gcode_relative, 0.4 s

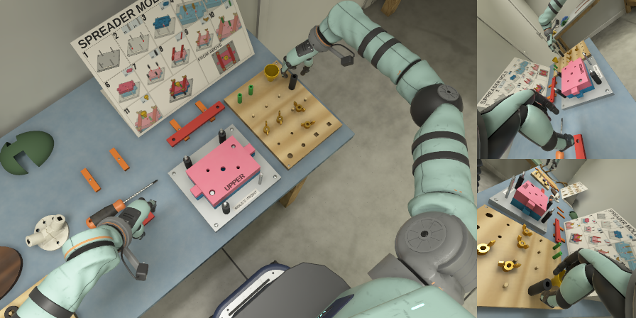R 532 -441 70, 0 -1 -100, 49 87 -1, 21, tips 13 16 104, 13 62 105, 6 37 62. L 436 85 147, 0 0 -100, -52 86 0, 27, tips 13 -12 105, 13 -67 105, 6 -37 62. Base. Camera 191 33 959, 27 -22 -94, -64 -77 0

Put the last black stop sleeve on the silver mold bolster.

T1 G91 G1 X-0.2 Y0.5 Z-7.4 A0.0 B0.0 C0.0 S14.3
T1 M100 (thumb) 0.0 4.9 0.0
T1 M100 (index) 0.0 -3.4 0.0
